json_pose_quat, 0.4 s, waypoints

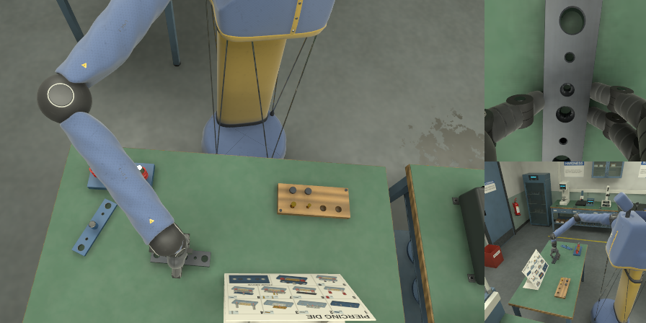R 801 -414 22, -1 0 -100, -98 22 1, 46, tips 0 -33 176, 15 35 178, -15 35 178. Base. Camera 1015 -320 1323, -39 13 -91, 15 99 7
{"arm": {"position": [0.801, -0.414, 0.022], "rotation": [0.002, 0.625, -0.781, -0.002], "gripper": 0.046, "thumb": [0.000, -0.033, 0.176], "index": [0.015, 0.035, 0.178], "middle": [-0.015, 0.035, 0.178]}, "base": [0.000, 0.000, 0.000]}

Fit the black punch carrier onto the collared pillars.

{"arm": {"position": [0.801, -0.415, 0.031], "rotation": [0.002, 0.625, -0.781, -0.001], "gripper": 0.031, "thumb": [0.000, -0.006, 0.166], "index": [0.015, 0.011, 0.172], "middle": [-0.015, 0.011, 0.172]}, "base": [0.000, 0.000, -0.001]}
